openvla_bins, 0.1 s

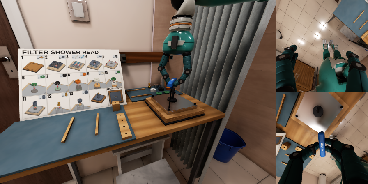R 119 -38 342, -1 93 37, 84 21 -50, 10, tips 0 -14 145, 12 13 146, -12 14 146. L -298 -93 -136, 0 93 37, 62 -29 73, 126, tips 0 75 145, 12 -74 147, -12 -74 147. Base. Head -52 22. Camera 252, 0 -93 -37

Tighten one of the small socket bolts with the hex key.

128 128 128 128 128 128 0 128 128 128 128 128 128 128 128 128 128 128 128 128 128 128 255 128 128 128 128 128 128 128 128 128 128 128 128 128 128
